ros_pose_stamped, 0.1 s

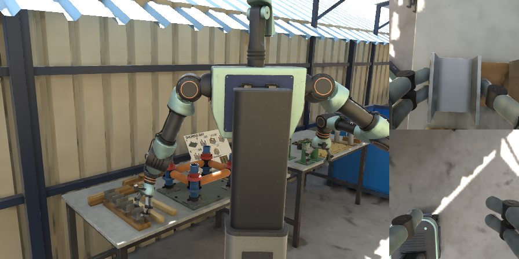R 420 -388 319, 30 0 -96, 0 -100 0, 73, tips 0 -46 145, 12 45 147, -12 45 147. L 336 493 73, -26 28 -92, 73 68 0, 51, tips 0 35 145, 12 -33 146, -12 -33 146. Base. Camera -1142 191 827, 98 2 -22, 2 -100 1
right_pose: {position: {x: 0.4201, y: -0.3882, z: 0.3192}, orientation: {x: 0.989, y: -0.001, z: 0.149, w: 0.000}}
right_gripper: {position: 0.0733}
right_thumb: {thumb_x: 0.0000, thumb_y: -0.0458, thumb_z: 0.1454}
right_index: {index_x: 0.0115, index_y: 0.0446, index_z: 0.1470}
right_middle: {middle_x: -0.0115, middle_y: 0.0447, middle_z: 0.1469}
left_pose: {position: {x: 0.3356, y: 0.4927, z: 0.0735}, orientation: {x: -0.392, y: -0.899, z: -0.077, w: 0.181}}
left_gripper: {position: 0.0506}
left_thumb: {thumb_x: 0.0000, thumb_y: 0.0347, thumb_z: 0.1450}
left_index: {index_x: 0.0115, index_y: -0.0330, index_z: 0.1463}
left_middle: {middle_x: -0.0115, middle_y: -0.0331, middle_z: 0.1464}
base: {forward: 0.0000, left: 0.0000, turn_left: 0.000}

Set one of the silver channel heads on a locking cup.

right_pose: {position: {x: 0.4201, y: -0.3882, z: 0.3192}, orientation: {x: 0.989, y: 0.000, z: 0.149, w: 0.000}}
right_gripper: {position: 0.0730}
right_thumb: {thumb_x: 0.0000, thumb_y: -0.0466, thumb_z: 0.1458}
right_index: {index_x: 0.0115, index_y: 0.0443, index_z: 0.1470}
right_middle: {middle_x: -0.0115, middle_y: 0.0452, middle_z: 0.1467}
left_pose: {position: {x: 0.3357, y: 0.4928, z: 0.0737}, orientation: {x: -0.392, y: -0.899, z: -0.078, w: 0.181}}
left_gripper: {position: 0.0326}
left_thumb: {thumb_x: 0.0000, thumb_y: 0.0178, thumb_z: 0.1412}
left_index: {index_x: 0.0115, index_y: -0.0202, index_z: 0.1440}
left_middle: {middle_x: -0.0115, middle_y: -0.0196, middle_z: 0.1441}
base: {forward: 0.0001, left: -0.0001, turn_left: 0.000}
